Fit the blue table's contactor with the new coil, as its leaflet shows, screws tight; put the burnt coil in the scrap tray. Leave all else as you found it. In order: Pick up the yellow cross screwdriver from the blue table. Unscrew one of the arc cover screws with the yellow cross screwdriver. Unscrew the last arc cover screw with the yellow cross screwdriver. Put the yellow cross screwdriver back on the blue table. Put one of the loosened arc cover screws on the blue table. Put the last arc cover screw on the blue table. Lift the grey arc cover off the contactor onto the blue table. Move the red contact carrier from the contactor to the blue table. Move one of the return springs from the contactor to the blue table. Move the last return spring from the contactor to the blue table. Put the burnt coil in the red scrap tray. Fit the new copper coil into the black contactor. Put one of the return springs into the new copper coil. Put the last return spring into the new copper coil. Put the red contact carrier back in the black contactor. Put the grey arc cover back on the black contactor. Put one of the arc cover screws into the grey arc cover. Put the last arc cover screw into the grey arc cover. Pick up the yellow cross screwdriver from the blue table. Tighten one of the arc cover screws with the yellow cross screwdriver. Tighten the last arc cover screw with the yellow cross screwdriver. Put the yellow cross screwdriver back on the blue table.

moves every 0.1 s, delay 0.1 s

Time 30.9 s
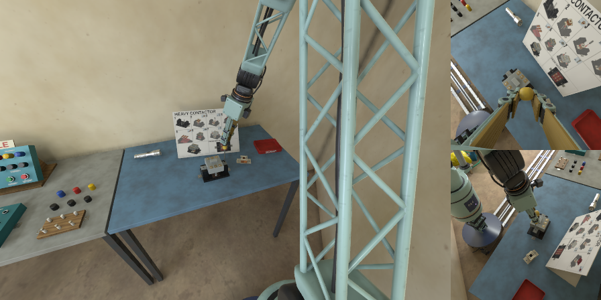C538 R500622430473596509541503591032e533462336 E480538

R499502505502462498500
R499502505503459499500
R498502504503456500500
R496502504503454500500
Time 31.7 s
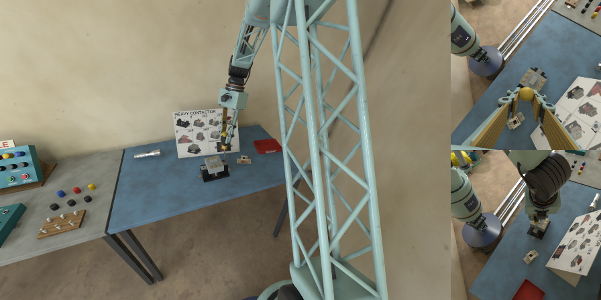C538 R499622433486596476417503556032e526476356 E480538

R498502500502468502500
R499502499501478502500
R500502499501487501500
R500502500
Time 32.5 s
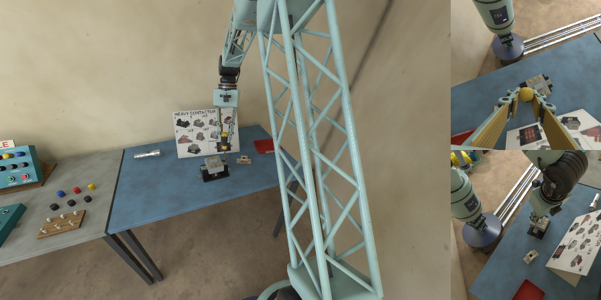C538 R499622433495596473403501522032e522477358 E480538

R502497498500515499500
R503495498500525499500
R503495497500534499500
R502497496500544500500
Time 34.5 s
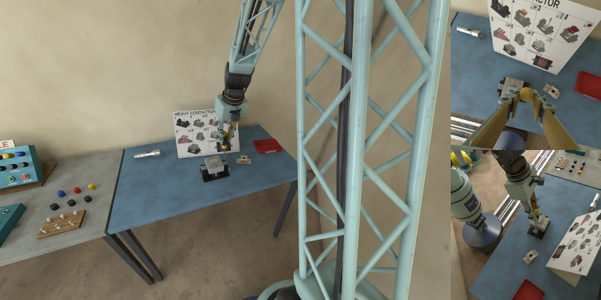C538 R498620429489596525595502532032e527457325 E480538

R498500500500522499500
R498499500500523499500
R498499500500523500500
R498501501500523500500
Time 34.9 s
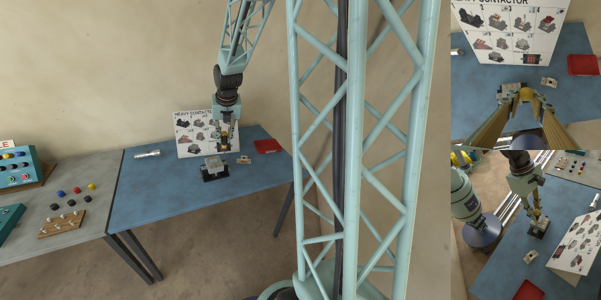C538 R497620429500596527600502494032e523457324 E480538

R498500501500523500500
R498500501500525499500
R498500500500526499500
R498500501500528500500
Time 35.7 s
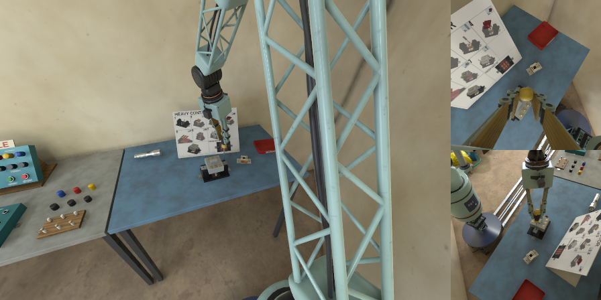C538 R496620430520596518561502421032e513462332 E480538

R500501503500541500500
R500501503500544500500
R500500503500542499500
R501500502499538499500
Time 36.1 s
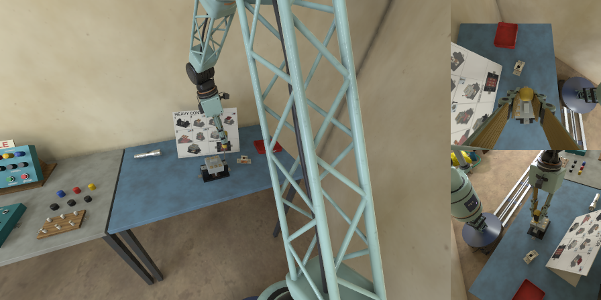C538 R496620431527596502502502400032e509468341 E480538

R501502501500529500500
R500503500500519500500
R499504498500510500500
R499505499500502500500
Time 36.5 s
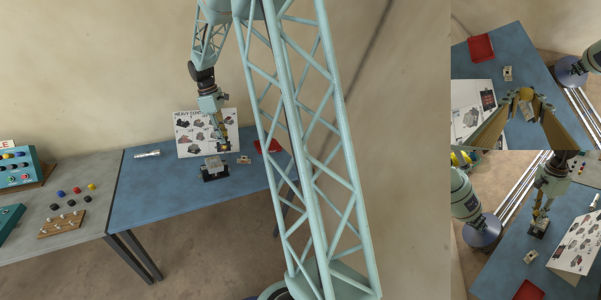C538 R496621431526596493469502405032e508472347 E480538

R500503498500494500500
R500502497500486501500
R500502497500476501500
R500502497499467500500
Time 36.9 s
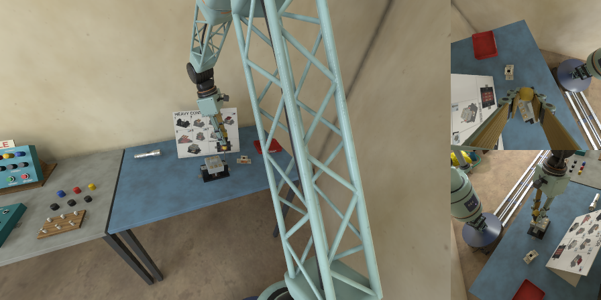C538 R496622431527596500490503401032e508469343 E480538

R501502497499460500500
R503502497498457501500
R504502497498457500500
R503502498498460499500
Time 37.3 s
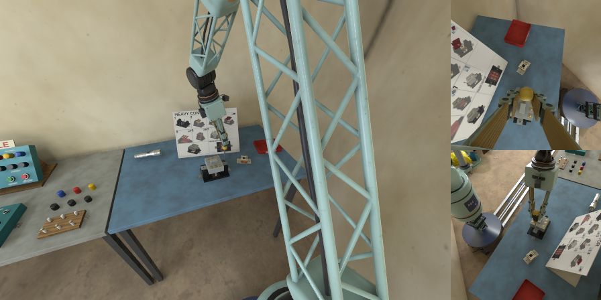C538 R497621429521596518552504415032e512462332 E480538

R503502499498463499500
R503502500497466498500
R502502501498469498500
R502502500499472498500
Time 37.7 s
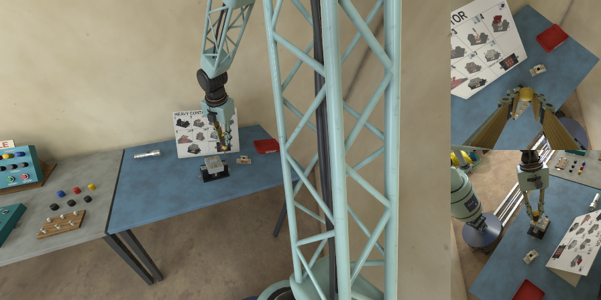C538 R498621429509596526588504454032e518459327 E480538

R502502500499474498500
R502502500499475498500
R502502500500476498500
R502502500500477498500
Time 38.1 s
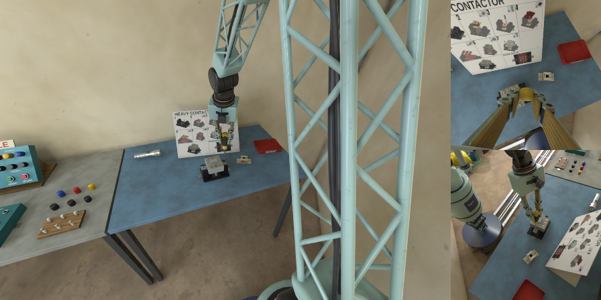C538 R498621429499596528600504492032e523457325 E480538

R501502501499478498500
R501502501500479498500
R502502501501479498500
R502502501500479498500
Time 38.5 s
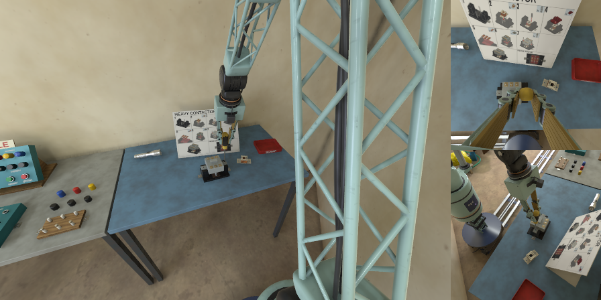C538 R499621429490596526597503526032e526457326 E480538

R501502502500479498500
R502502501500478498500
R502502501501477498500
R502502502500476498500
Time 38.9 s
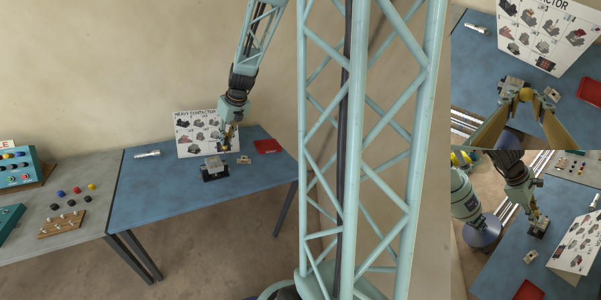C538 R500621429481596521582503557032e530458328 E480538

R501502503501474498500
R501502503501472498500
R501502503501470498500
R500502503502467498500
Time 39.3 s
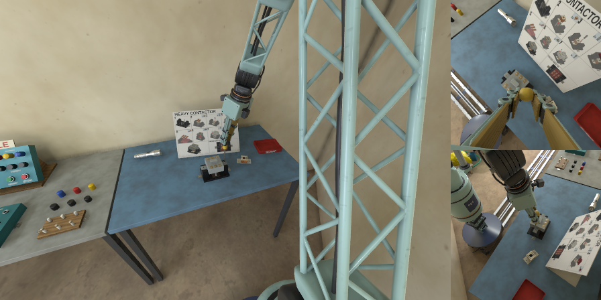C538 R500621431474596511550504586032e533461335 E480538

R499502504502464498500
R499502504502461499500
R498502504503459499500
R497502503503456500500
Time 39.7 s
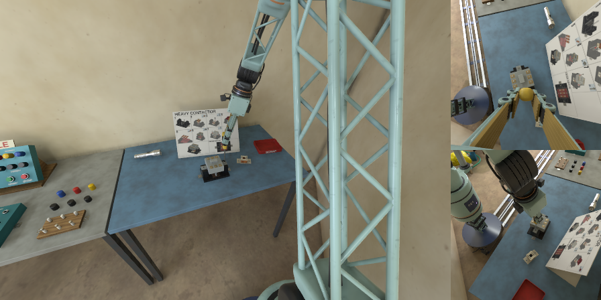C538 R500621432473596494492504600032e533467345 E480538

R496502503503453500500
R496502503502451501500
R496502502502449501500
R496502500502453501500
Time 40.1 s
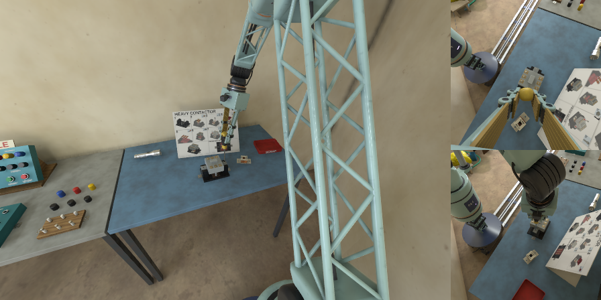C538 R499621433484596477426504567032e527475355 E480538

R497502500502460501500
R499502499502470501500
R500502499501480502500
R501502500501489501500
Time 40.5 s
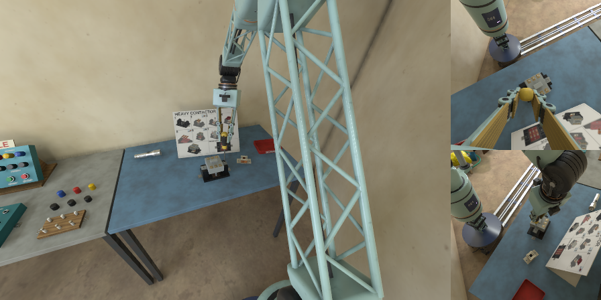C538 R498621433495596473403502523032e522477358 E480538

hold
R500502501500500500500
R500502500
hold
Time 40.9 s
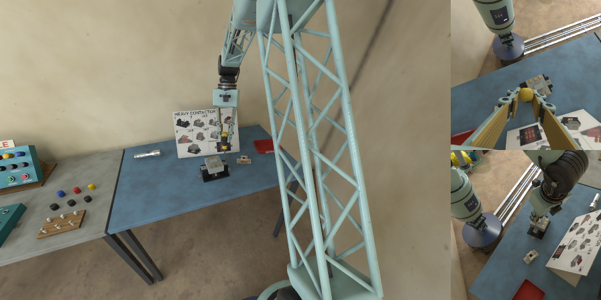C538 R498621433495596473402502522032e522477358 E480538

R500500499501506500500
R502497499500513499500
R503496498500523500500
R503495497500533500500
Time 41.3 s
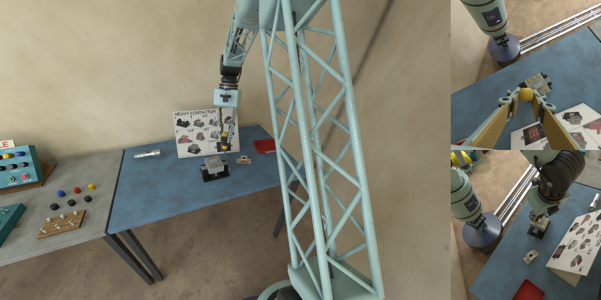C538 R499621432491596475409502541032e525475356 E480538

R502497496500542500500
R502498496500549500500
R501499497500550501500
R500498497500549501500
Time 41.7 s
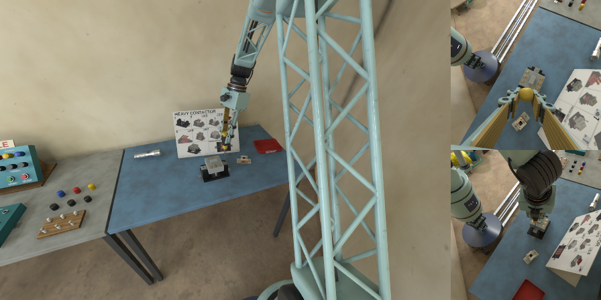C538 R500620431477596486457502590031e531469348 E480538

R500498497500546500500
R499498497500543499500
R499499498501541499500
R498499498500538499500
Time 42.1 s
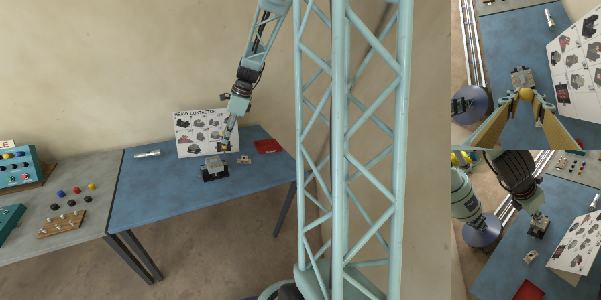C538 R500620430473596505524502597031e533462337 E480538

R498499498500535500500
R498499499500532500500
R499500499500530499500
R499499499500528499500
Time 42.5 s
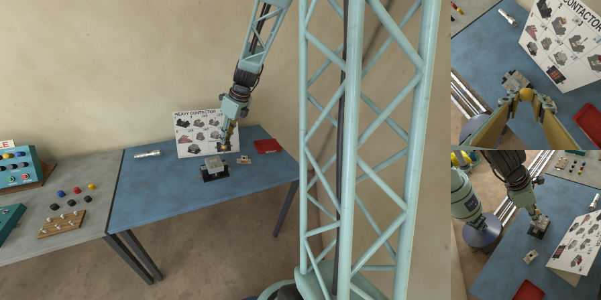C538 R499620429479596517568502573031e531458330 E480538

R499499499500526499500
R499500500500525500500
R498500499500524500500
R499500499500522500500
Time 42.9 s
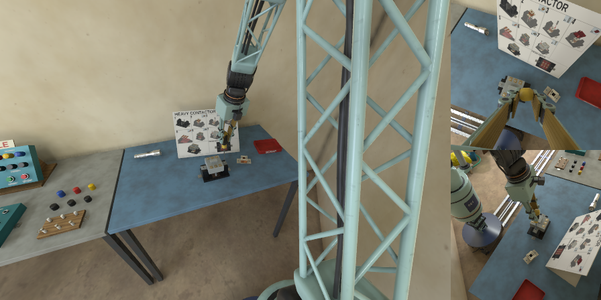C538 R498620429487596524591502541032e528457326 E480538

R498499500500522500500
R498500501500522499500
R498500500500522499500
R499500500500523499500
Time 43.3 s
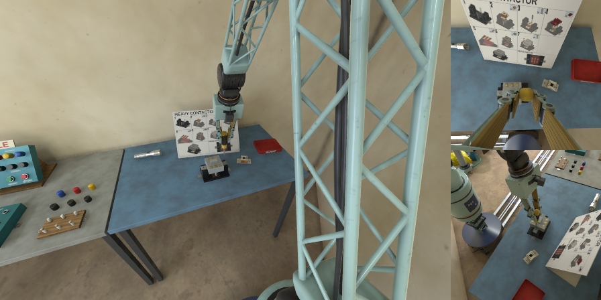C538 R498620429496596527600502509032e524457325 E480538

R499499500500523500500
R498499501500524500500
R498500501500525500500
R498501501500525500500
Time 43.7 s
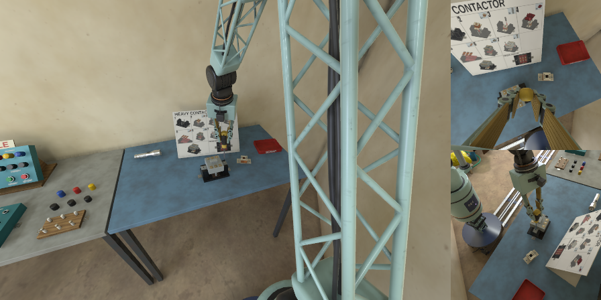C538 R497620429505596526596503472031e520458325 E480538

R499500501500527499500
R498500501500530499500
R498500502500532499500
R499500503500535500500
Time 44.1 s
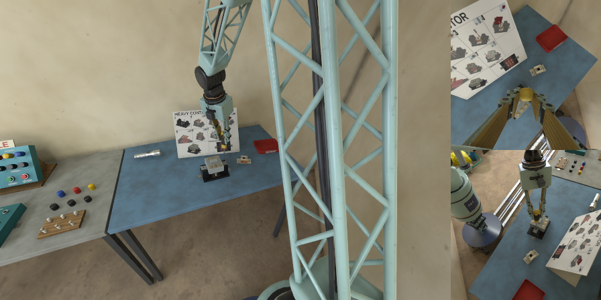C538 R496620430518596520569502428031e514460329 E480538

R499501503500537500500
R499501503500540500500
R500500503500542499500
R501500503500541499500
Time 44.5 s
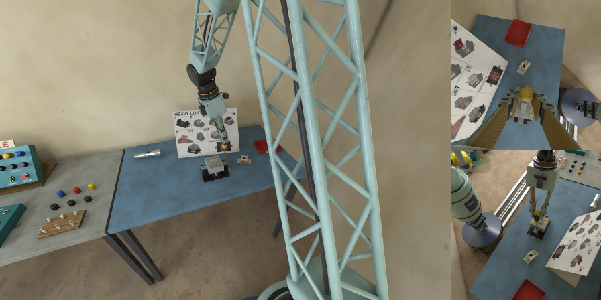C538 R496620431526596508522502402031e510466338 E480538

R501501502500539500500
R500501501500532500500
R500502500500522500500
R500503499500512500500
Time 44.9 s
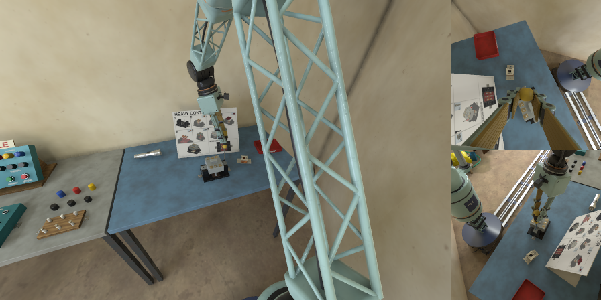C538 R496620432527596495473502404031e509471345 E480538

R500505498
R499504498500497500500
R500502498500489500500
R500502497500479500500
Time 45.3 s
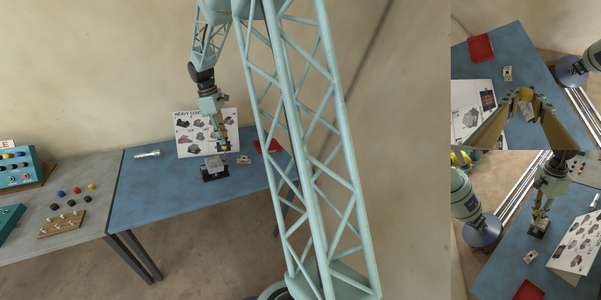C538 R496621431527596496477503403032e508471345 E480538

R501502496499470500500
R501502497499462500500
R503502497498457500500
R503502498498457500500
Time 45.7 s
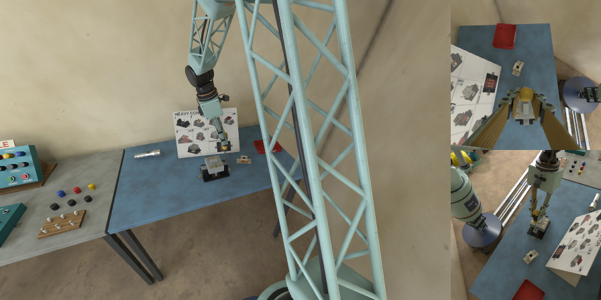C538 R497621429523596515540504408032e510465335 E480538

R503502499498459499500
R503502500498462499500
R502502500498466498500
R502502500498469498500
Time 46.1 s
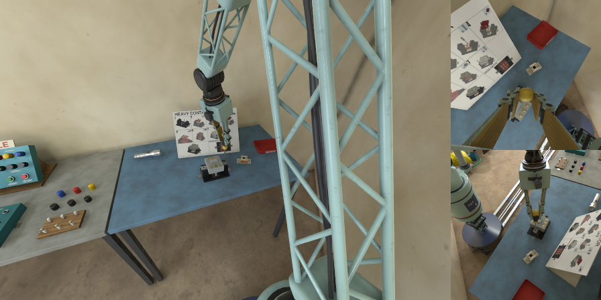C538 R497621429513596524580504440032e516460328 E480538

R502502500499470498500
R502502500499473499500
R501502500499475498500
R501502500499476498500
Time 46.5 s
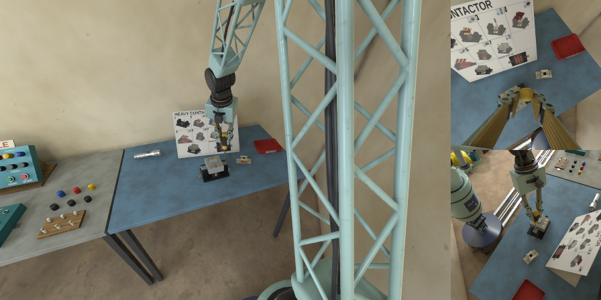C538 R498621429503596527598503479032e521458326 E480538

R502502500500477498500
R502502500500478499500
R501502501500478498500
R501502501500478498500
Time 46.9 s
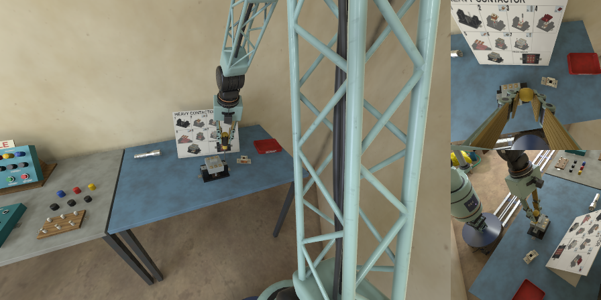C538 R499621429492596526598503518031e525457325 E480538

R502502501500479498500
R502502502500479499500
R501502502500478498500
R501502501501477498500
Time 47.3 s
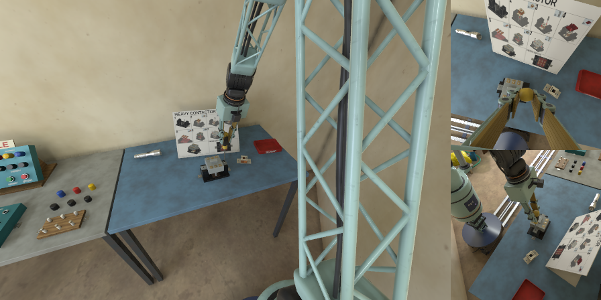C538 R499621430484596522588504547031e528458328 E480538

R501502501501476498500
R502502502501475499500
R501502503501473499500
R501502503501470498500
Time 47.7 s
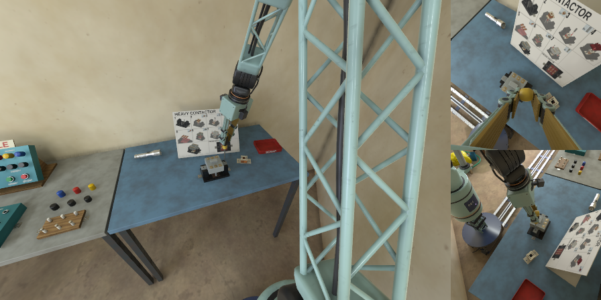C538 R500621430476596514563504577031e532460332 E480538

R500502503502467498500
R500502503502465499500
R499502503502462499500
R498502504502459499500
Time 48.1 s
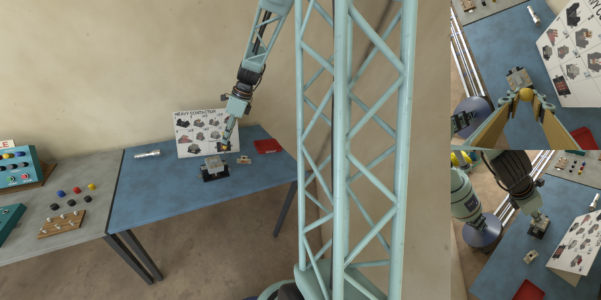C538 R500621431472596500513504599031e533465341 E480538

R497502504502457499500
R497502503503454500500
R496502502503452501500
R496502501503450501500
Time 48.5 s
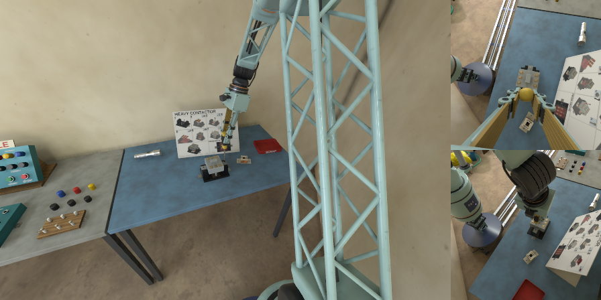C538 R499621433479596482446504584031e530472352 E480538

R496502501502452501500
R497502500502457501500
R499502499502466502500
R501502499501477502500
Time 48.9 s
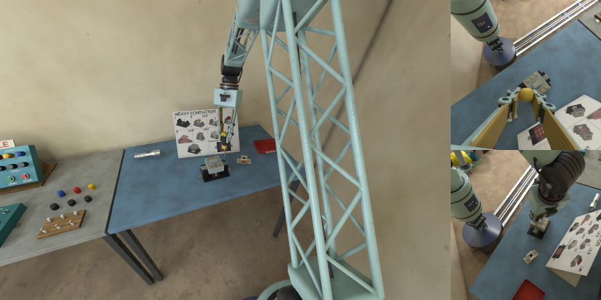C538 R498621433494596473406503533031e523477357 E480538

R501502500501487502500
hold
R500502500
hold
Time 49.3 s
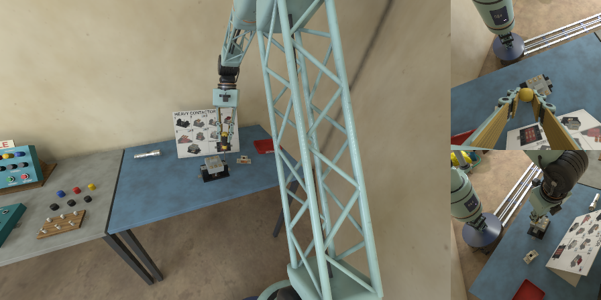C538 R498621433496596473402502522031e522477358 E480538

hold
R501499500500507500500
R502497499500515499500
R503495497500525500500
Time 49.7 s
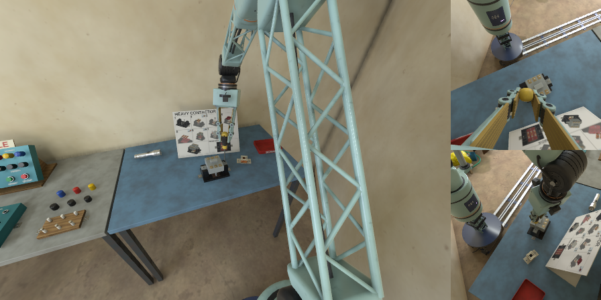C538 R499621432493596474405502532031e523476356 E480538

R503495497500534500500
R502497497500544500500
R501499497500550500500
R501499496501550501500
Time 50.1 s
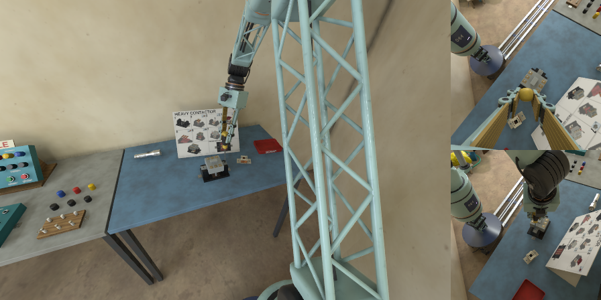C538 R499620431478596485452503588031e530471350 E480538

R500498496501548500500
R500498497500546500500
R499499498500544500500
R499499498500541500500
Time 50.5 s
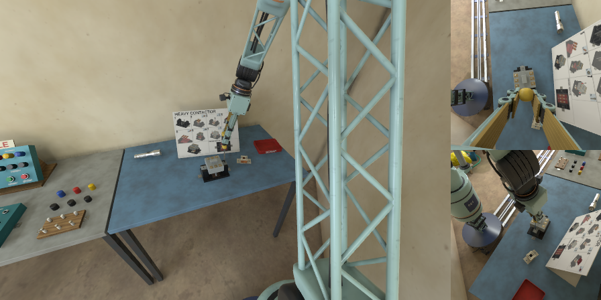C538 R499620430473596501512503599031e533463339 E480538

R498498498500538499500
R498499499500535499500
R499500499500532499500
R499500499500530500500
